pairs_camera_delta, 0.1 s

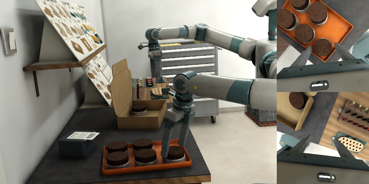R 107 -90 1889, 9 97 23, -21 -20 96, 100. L 127 204 1128, -13 91 39, 65 -22 72, 100. Base. Camera 519, -8 -97 -23

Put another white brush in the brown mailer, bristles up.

R: position x=+0 y=+0 z=+0 | L: position x=+2 y=+12 z=+2 rotation rx=+0.0 ry=-0.1 rz=+0.1 | base forward=+0 left=+0 turn_left=+0.0
